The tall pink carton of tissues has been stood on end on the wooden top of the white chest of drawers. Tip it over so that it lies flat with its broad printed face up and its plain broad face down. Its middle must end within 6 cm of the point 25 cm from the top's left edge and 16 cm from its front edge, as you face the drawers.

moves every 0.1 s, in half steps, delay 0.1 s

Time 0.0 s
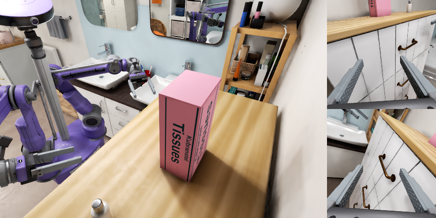C537 R432612342577528557564467431080e348599404 L478611426534517408406499465080e355605461

hold
R500496500 L500496500
R500486500e500486500 L500486500e498486501
R500472500e498472501 L500472500e498472501
R500462500e497462500 L500462500e500462503
R502452499e499460498 L500452500e501462502
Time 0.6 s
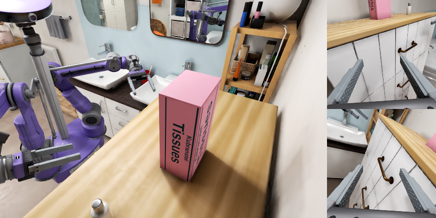C537 R432607342577528557564467431080e348597404 L478606426534517408406499465080e355602461

R500448500e500460497 L500448500e501460502
R500454500e500460500 L502454499e501462502
R500460500e500460500 L502460499e500462500
R502460499e500460500 L500460500e500462500
R502458499e500458500 L500458500e500462497
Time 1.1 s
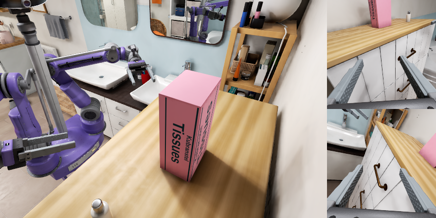C537 R432593342577528557564467431080e348584403 L478592426534517408406499465080e356589461

R502458499e501458502 L502458499e500460497
R500456500e501458502 L502456499e500460497
R500458500499500498500e502456503 L500458500499500498500e499460496
R500458500e502454503 L500458500e499460496
R500460500e502454503 L500460500e501460494
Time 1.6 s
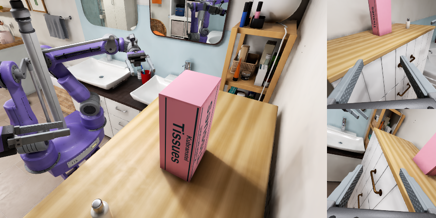C537 R432582342577528557563466431080e349574403 L478581426534516408406500465080e356581461

R502462499e504454502 L500462500e501460494
R500470500e502454503 L500470500e500462493
R498484501501500502500e504462505 L500484500501500502500e500470493
R498498501 L500498500
L498502501
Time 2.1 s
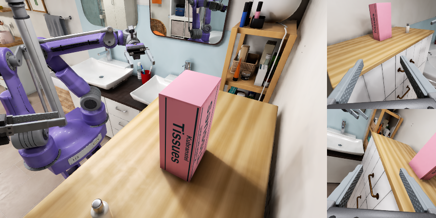C537 R432575342577528557563467430080e349562405 L478574426534517408406499465080e356570459

hold
hold
hold
R516496491501504502460 L514496485501500502460
R524492485504508502460 L517492470503498500460
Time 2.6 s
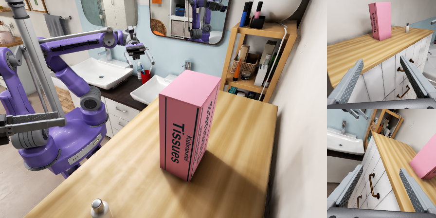C537 R432575342577528557563467430080e349562405 L478574426534517408406499465080e356570459

R541486475506516505460 L525486447506498501460
R557480466509524506460 L535482427507498502460
R567478460510526507460 L544480415507496502460
R571478458512526509464 L547480413507496502460
R568478457510528507500 L545478412507496502470
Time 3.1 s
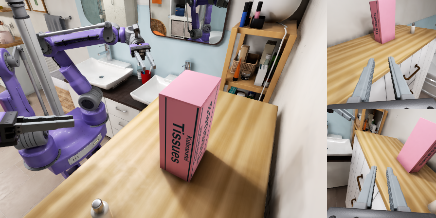C537 R446570334585529545551476418014e350562401 L487570408536523410407500463022e360567470

R565478460510528507500 L545478412507496502500
R565478460510528507500 L544478415507496502500
R566478458510528507500 L546478414507496502500
R565478457510528507500 L546480411507496502500
R565478457510528507500 L545480412507496502500
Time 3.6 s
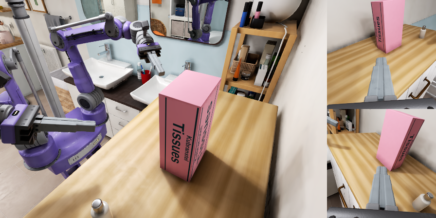C537 R464565323591532525530488405000e353562394 L499564385538530413408500460000e378562476

R563478458510528507500 L544478415507496502500
R562478459509526506500 L544480418507496502500
R552482466508522504500 L536482428505498504500
R543488473508518504500 L530486443504498502500
R527490483504514502500 L520490463
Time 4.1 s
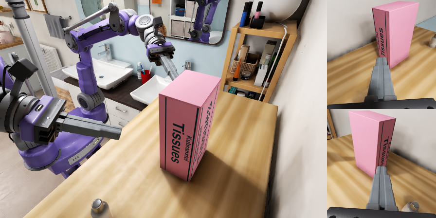C537 R480560312593537507508498400000e359563385 L510560363539537416410500457000e399562468

R514492489501508502500 L509494478500498500500
R505496496 L504496492
hold
hold
hold
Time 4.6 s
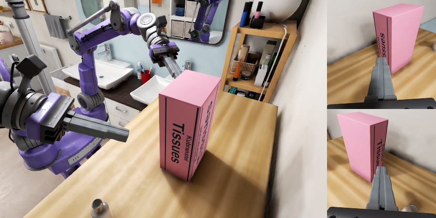C537 R483558310593538503503500400000e362564382 L512559359540538417410500456000e405563464

R512500496 L510500493
R527500490 L521500485
R544502482 L535502469
R557502480 L543502461
R563502484 L541502455
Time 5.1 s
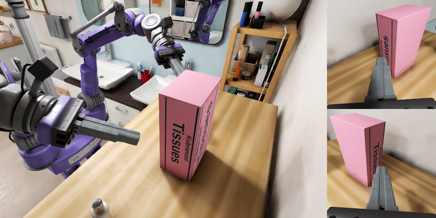C537 R490559308593538503503500400000e366566378 L518559354540538417410500456000e410565461

R561502492502500499500 L534500452
R552500504 L523500453
R544500512 L511500457
R533498518499498498500 L501498464
R523498518 L495498474
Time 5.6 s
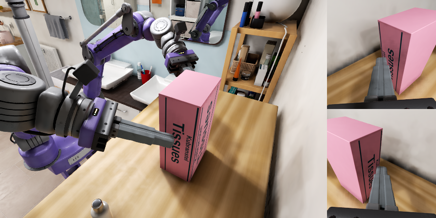C537 R504559308593538504504500400000e377572369 L524559342540538417410500456000e423571450

R512498513 L493500480
R507500510 L494500489
hold
hold
L498500497500500500500
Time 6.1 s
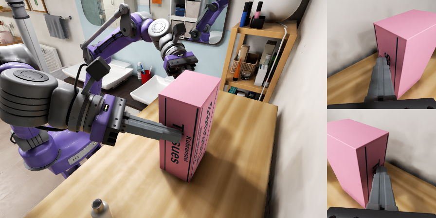C537 R507559310593537504504500400000e379573369 L524559339541538417410500456000e424573448

hold
hold
R493498508 L490498500
R484496515 L480496507
R466492525 L461492519
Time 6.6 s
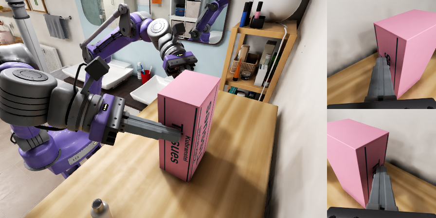C537 R506559310593537503504500400000e378573370 L523559339541538417411500455000e424572448

R452492536 L446492528
R443496547 L435496540
R441502558 L435502550
R450510570500498503500 L444510562
R460516577501498504500 L454516569501502502500
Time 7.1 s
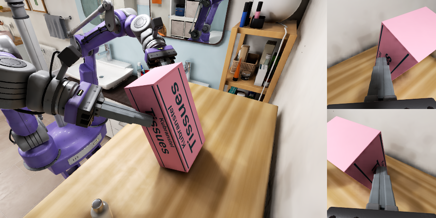C537 R492558321593537503503500400000e364565383 L509558350542537417411500455000e409565460

R468522581502498506500 L462522573505502504500
R476528582502498509500 L470528574508502504500
R488534581500498513500 L485534574512502506500
R504540579501498514500 L500540570513502508500
R528544569501498514500 L524544559513502508500
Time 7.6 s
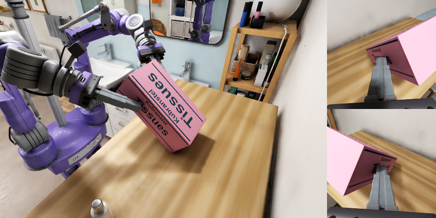C537 R485565341590544503503500400000e349562396 L502565370540544420410501456000e393562472

R550548555499498516500 L545548547513500508500
R563548538499498516500 L557548530513500508500
R565546527502498513500 L556546518512502506500
R553542518503498510500 L547542510509502506500
R540538513500498507500 L536538505506502505500
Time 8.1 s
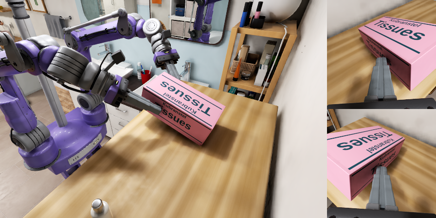C537 R498577351583555503503500400000e353562393 L515577380538555426410501455000e398562469

R526534511 L521534502
R516530508 L510530500
R506522505 L502520499
R501514504 L496514498
hold
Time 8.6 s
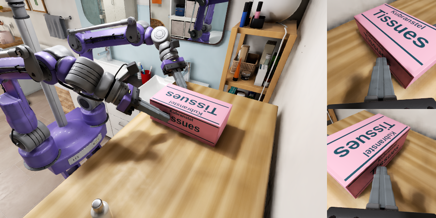C537 R503584352582557503503500400000e357563391 L520585381536558427410500456000e403563467

R501502504
hold
hold
R495498496 L500498507
R485494486502500499540 L504492522500500500540
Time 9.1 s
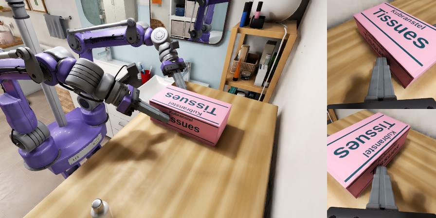C537 R502585352582557503504500400000e357562391 L519585381536558427410500456000e402563467

R467482475500500500540 L507480542500500500540
R448468466500500500540 L504468559500500500540
R435452469500500500540 L496452572500500500540
R425442473500500500540 L488442578500500500540
R423436477500500500535 L483436577500500500533
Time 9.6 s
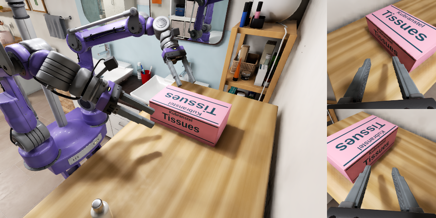C537 R490576345582557503504500400053e353562393 L520576396536558427410500456054e401562468

R430438482 L481438571
R449452488 L485452551
R468470494 L493470530
R486488495 L497486512
hold
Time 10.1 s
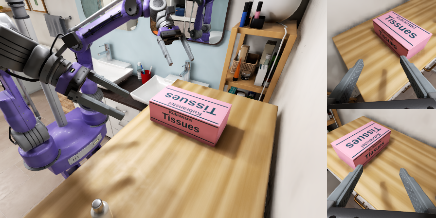C537 R475564342582557503504500400080e348562397 L516564410536558427410500456080e399562469

R500500500
hold
hold
hold
hold
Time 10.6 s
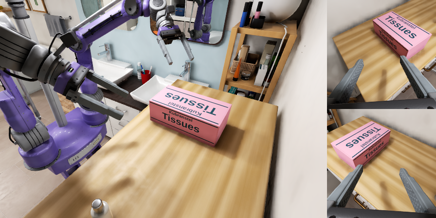C537 R475564341582557503504500400080e348562397 L516564410536558427410500456080e399562469

hold
hold
hold
hold
hold
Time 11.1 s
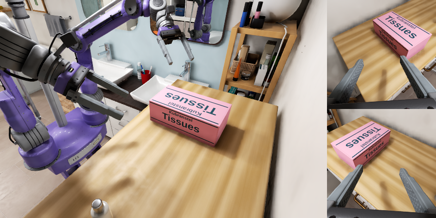C537 R475564341582557503504500400080e348562397 L516564410536558427410500456080e399562469

hold
hold
hold
hold
hold
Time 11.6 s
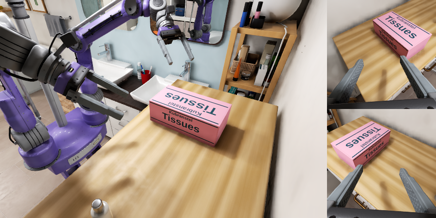C537 R475564341582557503504500400080e348562397 L516564410536558427410500456080e399562469

done
